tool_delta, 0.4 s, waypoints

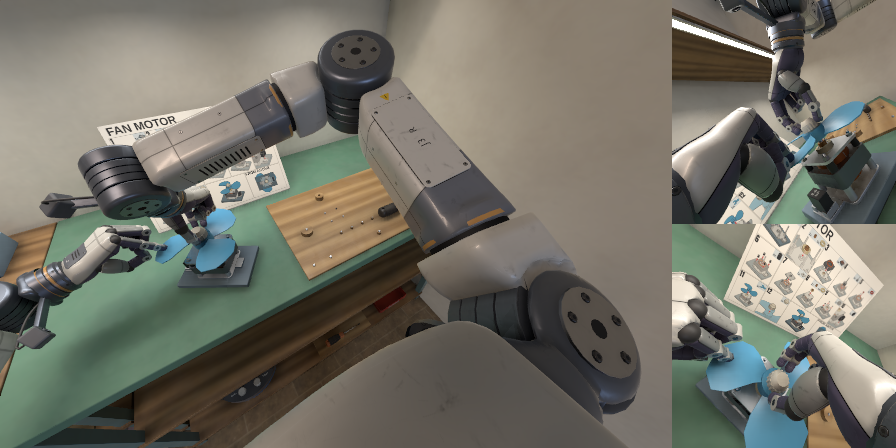R -302 366 324, 1 100 0, -29 1 96, 37, tips 15 21 124, 24 73 125, 6 73 126, -10 40 63, -21 39 56. L -379 388 301, 56 57 59, -39 82 -42, 0, tips 21 -43 80, 18 -43 123, 6 -44 75, -10 -40 66, -22 -39 60. Base. Camera 511, 0 73 69, 100 0 0

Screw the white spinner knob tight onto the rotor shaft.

R499500500500501394499t500500500i500500500m500500500r500500503l501499503 L500501501t500499500i498498500m500500501r500500501l500500500 B500500500
